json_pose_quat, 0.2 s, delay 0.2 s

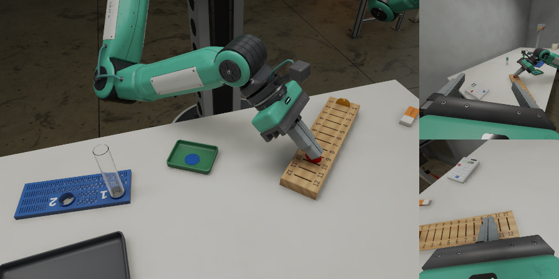R 672 -115 53, 59 44 -68, 60 -80 0, 0. L 608 261 242, 62 -78 -10, -77 -58 -27, 110. Camera 998 -418 485, -68 22 -69, 35 94 -4
{"right": {"position": [0.672, -0.115, 0.053], "rotation": [0.128, -0.869, -0.291, -0.380], "gripper": 0.000}, "left": {"position": [0.608, 0.261, 0.242], "rotation": [0.203, 0.618, -0.410, 0.640], "gripper": 0.110}}

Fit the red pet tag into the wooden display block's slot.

{"right": {"position": [0.672, -0.116, 0.046]}, "left": {"position": [0.608, 0.261, 0.241]}}
